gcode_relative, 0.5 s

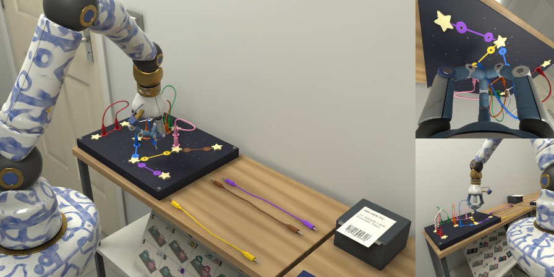R 470 92 105, 9 17 -98, 8 98 17, 2, tips 0 -8 130, 7 3 132, -10 4 132. Base. Camera -247 -901 788, 59 64 -50, 72 -69 -2

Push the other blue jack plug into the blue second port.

G91 G1 X-21.8 Y44.4 Z-13.6 A17.8 B3.4 C-4.3 S0.4
